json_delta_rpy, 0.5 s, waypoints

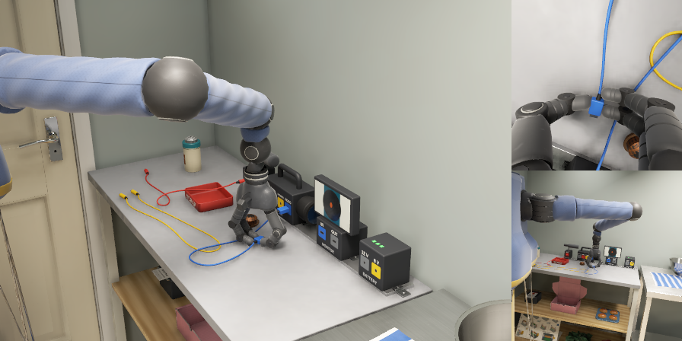R 641 -545 3, 0 0 -100, -32 95 0, 14, tips 0 -20 159, 15 16 160, -15 19 160. Camera -310 -1786 835, 56 74 -37, 79 -62 -3

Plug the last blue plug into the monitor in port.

{"arm": {"position": {"x": 0.1, "y": -0.1, "z": -0.9}, "grip": 0.00, "thumb": {"thumb_x": 0.0, "thumb_y": 18.7, "thumb_z": -10.1}, "index": {"index_x": 0.0, "index_y": -14.1, "index_z": -8.6}, "middle": {"middle_x": 0.0, "middle_y": -16.7, "middle_z": -8.4}}}
